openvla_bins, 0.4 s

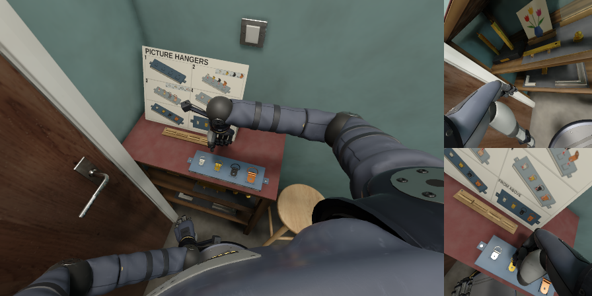R -33 5 691, -22 81 55, 27 -49 83, 0, tips 24 46 82, 17 50 125, 6 44 75, -10 40 69, -23 39 63. L -130 365 828, 0 54 84, 37 78 -50, 96, tips 15 12 123, 21 -106 124, 4 -106 125, -13 -107 122, -28 -104 102. Base. Head -21 57. Camera 1535, 0 -54 -84

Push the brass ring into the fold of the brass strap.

130 130 128 150 119 103 0 127 127 127 128 127 128 128 128 127 128 128 127 128 128 127 128 128 128 128 128 128 255 128 128 128 128 128 128 128 128 128 128 128 128 128 128 128 128 128 128 128 128
